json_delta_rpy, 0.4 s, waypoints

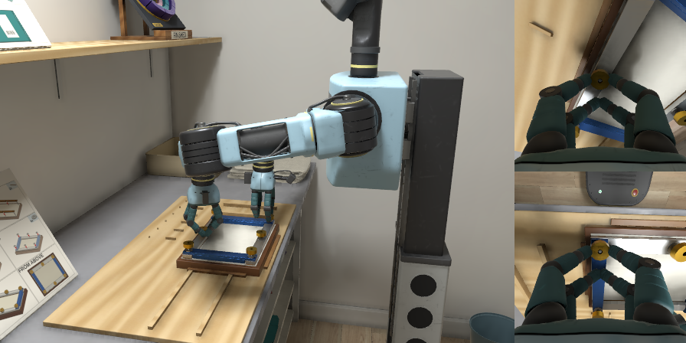R 309 -119 889, 0 1 -100, -4 100 1, 18, tips 18 -17 131, 19 17 131, -19 5 127, -19 -5 127. L 442 11 883, 0 0 -100, -90 -43 0, 18, tips 19 17 130, 19 -18 131, -19 -6 127, -19 5 127. Base. Camera 56 1143 1403, 20 -94 -29, -98 -21 0

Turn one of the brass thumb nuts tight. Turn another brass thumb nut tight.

{"right": {"position": {"x": -0.2, "y": 0.3, "z": 0.6}, "rotation": {"roll": -0.3, "pitch": -0.2, "yaw": -0.2}, "grip": 0.03, "thumb": {"thumb_x": 0.0, "thumb_y": 22.9, "thumb_z": -10.5}, "index": {"index_x": 0.0, "index_y": -34.0, "index_z": -19.0}, "middle": {"middle_x": 0.0, "middle_y": -20.5, "middle_z": -12.9}, "ring": {"ring_x": 0.0, "ring_y": 20.0, "ring_z": -13.0}}, "left": {"position": {"x": 14.8, "y": 1.4, "z": 0.4}, "rotation": {"roll": 0.0, "pitch": 0.4, "yaw": -47.6}, "grip": 0.03, "thumb": {"thumb_x": -0.4, "thumb_y": -23.1, "thumb_z": -11.1}, "index": {"index_x": 0.0, "index_y": 34.7, "index_z": -19.9}, "middle": {"middle_x": 0.0, "middle_y": 21.0, "middle_z": -13.0}, "ring": {"ring_x": 0.0, "ring_y": -20.9, "ring_z": -13.2}}}
